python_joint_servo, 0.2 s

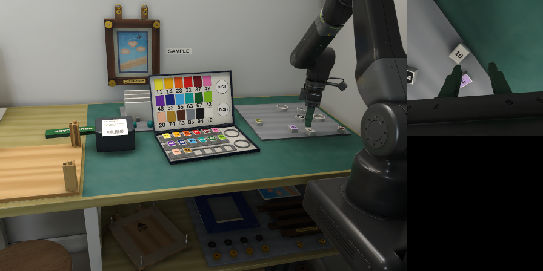R joints 2 46 93 0 41 117, 533 -83 871, 0 0 -100, -87 49 0, 43. Torso joints 487. Base. Camera -512 598 1382, 86 -25 -45, -25 -97 5
arm.servo_j([0.039, 0.812, 1.615, 0.006, 0.717, 2.045])
arm.gripper.move(0.043)
torso.move(0.487)
base.move(0.000, 0.000, 0.000)

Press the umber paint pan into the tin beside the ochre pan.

arm.servo_j([0.163, 0.847, 1.542, 0.001, 0.755, 2.012])
